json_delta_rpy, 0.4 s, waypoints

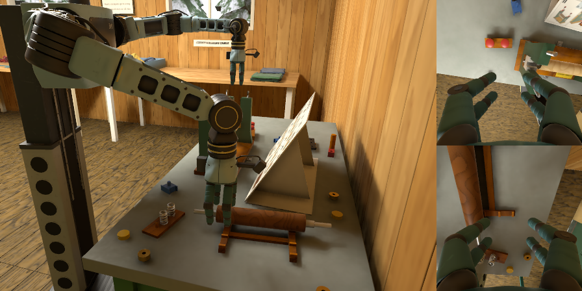R 497 -422 107, 0 1 -100, -15 -99 -1, 59, tips 19 -38 131, 19 38 131, -19 38 131, -19 -39 131. L 553 339 270, 0 0 -100, -10 -100 0, 41, tips 18 29 131, 19 -28 130, -19 -28 131, -19 29 131. Base. Camera 502 -1004 481, -2 93 -36, 100 2 1

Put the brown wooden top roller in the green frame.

{"right": {"position": {"x": -0.5, "y": -0.3, "z": 0.4}, "rotation": {"roll": 0.0, "pitch": -0.1, "yaw": 0.0}, "thumb": {"thumb_x": 0.0, "thumb_y": -0.6, "thumb_z": -0.2}, "index": {"index_x": 0.0, "index_y": -0.1, "index_z": 0.1}, "middle": {"middle_x": 0.0, "middle_y": 0.2, "middle_z": 0.0}, "ring": {"ring_x": 0.0, "ring_y": 0.1, "ring_z": 0.1}}, "left": {"position": {"x": -0.5, "y": -0.6, "z": 0.6}, "thumb": {"thumb_x": 0.0, "thumb_y": -0.4, "thumb_z": 0.0}, "index": {"index_x": 0.0, "index_y": 0.1, "index_z": 0.0}, "middle": {"middle_x": 0.0, "middle_y": -0.2, "middle_z": 0.0}, "ring": {"ring_x": 0.0, "ring_y": -0.3, "ring_z": 0.0}}, "base": {"forward": 27.6, "left": 22.5, "turn_left": 0.0}}
